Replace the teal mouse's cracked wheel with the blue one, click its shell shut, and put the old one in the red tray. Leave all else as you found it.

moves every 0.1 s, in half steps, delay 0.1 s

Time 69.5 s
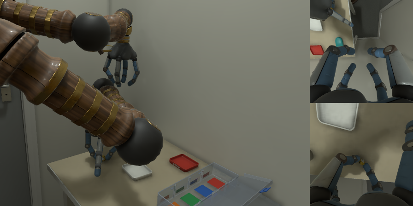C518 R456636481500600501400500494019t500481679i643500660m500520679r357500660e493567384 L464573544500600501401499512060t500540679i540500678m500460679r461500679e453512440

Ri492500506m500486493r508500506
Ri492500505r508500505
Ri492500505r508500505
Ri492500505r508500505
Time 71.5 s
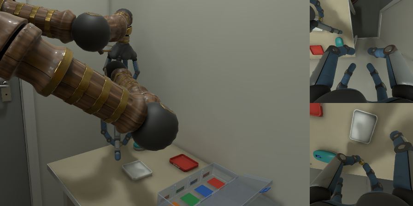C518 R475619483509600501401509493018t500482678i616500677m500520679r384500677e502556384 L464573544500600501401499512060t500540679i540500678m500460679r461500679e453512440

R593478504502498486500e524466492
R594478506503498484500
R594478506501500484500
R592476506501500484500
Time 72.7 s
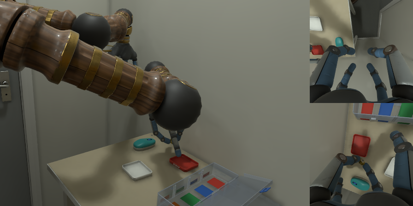C518 R525615486532595503406532490018t500482678i616500677m500520679r384500677e511543380 L464573544500600501401499512060t500540679i540500678m500460679r461500679e453512440

hold
hold
hold
R497516504
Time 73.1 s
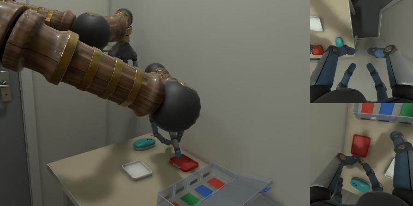C518 R525615486532595504406532490018t500482678i616500677m500520679r384500677e511543380 L464573544500600501401499512060t500540679i540500678m500460679r461500679e453512440

R499534506e492508513
R503544505
R510542502
R510540502
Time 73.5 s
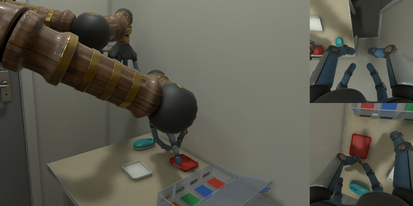C518 R526623487532595503406532490018t500482678i616500677m500520679r384500677e510545381 L464573544500600501401499512060t500540679i540500678m500460679r461500679e453512440

R510536502
R506526501
R504514499
R500506500
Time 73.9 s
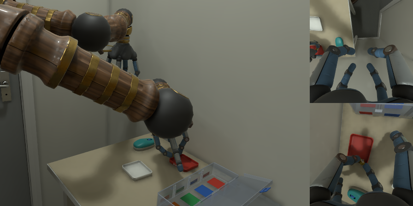C518 R529630487532595503406532490018t500482678i616500677m500520679r384500677e508548382 L464573544499600501401499512060t500540679i540500678m500460679r461500679e453512440

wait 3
Rt500505498m500493497
Rt500499500m500499500
Rm500501500
Rt500499499m500501499
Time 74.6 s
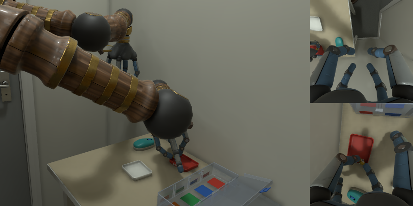C518 R529631487532595504406532490020t500481679i616500677m500520679r384500677e508548381 L464573544500600501401499512060t500540679i540500678m500460679r461500679e453512440

Rt500498499m500502499
Rt500497500m500503500
Rt500493500i513500494m500507500r487500494
Ri519500489m500505500r480500489
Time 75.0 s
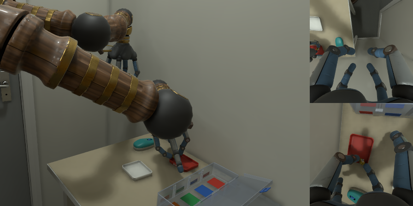C518 R529631487532595504406532490024t500479678i616500677m500522678r384500677e508548381 L464573544500600501401499512060t500540679i540500678m500460679r461500679e453512440

Rt500496500i519500489r480500488
Ri514500490r485500490
R496490499i512500490r488500491
R490476498i506500495r492500493
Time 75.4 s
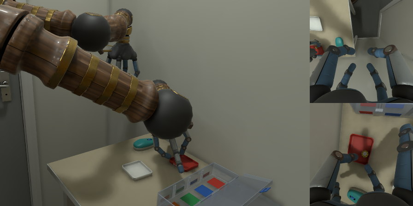C518 R529631487532595504406532490035t500473678i635500667m500527678r365500666e508548381 L464573544500600501401499512060t500540679i540500678m500460679r461500679e453512440

R484458497i504500496
R478442498r497500497
R476430498i505500495
R474426497e513468504
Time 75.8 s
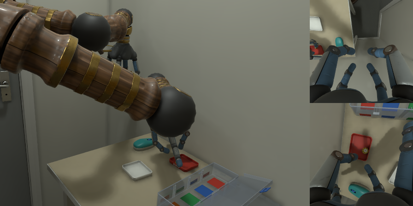C518 R527625487532595504406533490035t500472679i641500662m500527678r359500662e509546380 L464573544499600501401499512060t500540679i540500678m500460679r461500679e453512440

R474434497
R480448498r495500496
R488468498
Rr497500497
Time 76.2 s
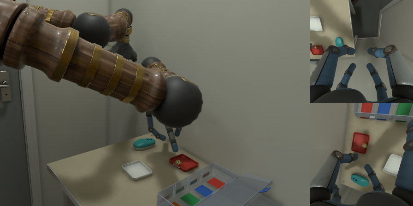C518 R521609486532595504406533490035t500472679i645500658m500527678r356500660e512540380 L464573544500600501401499512060t500540679i540500678m500460679r461500679e453512440

R498496500
Rr501500500
hold
hold
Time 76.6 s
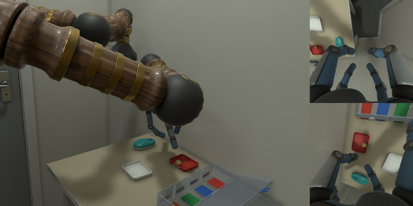C518 R521607486532595504406532490035t500472679i645500658m500527678r354500657e512540380 L464573544499600501401499512060t500540679i540500678m500460679r461500679e453512440

Rr499500500
Rr500500501
Rr500500501
hold
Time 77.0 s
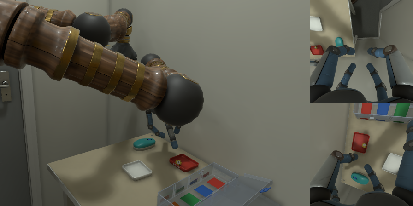C518 R521607486532595504406532490035t500472679i645500658m500527678r353500657e512540380 L464573544500600501401499512060t500540679i540500678m500460679r461500679e453512440

hold
Rr499500499
hold
hold
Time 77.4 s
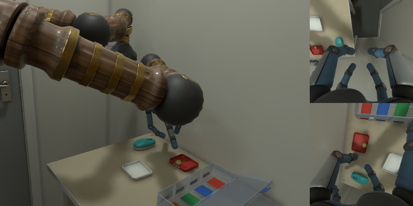C518 R521607486532595504406532490035t500472679i645500658m500527678r355500659e512540380 L464573544500600501401499512060t500540679i540500678m500460679r461500679e453512440

hold
hold
hold
hold
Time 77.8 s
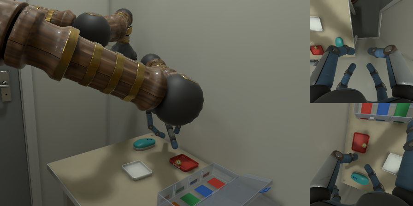C518 R521607486532595504406532490035t500472679i645500658m500527678r355500659e512540380 L464573544500600501401499512060t500540679i540500678m500460679r461500679e453512440

done
